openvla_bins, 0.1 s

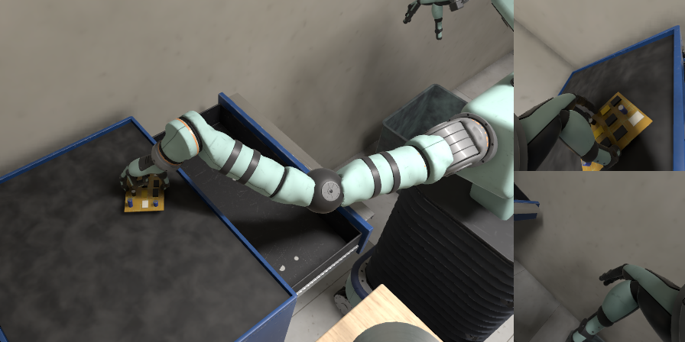R 422 -365 1240, -2 67 74, -64 -58 50, 81, tips 13 -10 103, 18 89 104, 3 90 105. L -237 36 1046, -7 63 78, 99 -3 12, 42, tips 14 -5 102, 12 -81 101, 5 -38 53. Camera 1824, 7 -63 -77

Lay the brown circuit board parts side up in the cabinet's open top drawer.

128 128 128 128 128 128 255 128 128 128 128 128 128 128 128 128 131 123 125 128 127 126 86 128 128 128 128 128 128 128 128 128
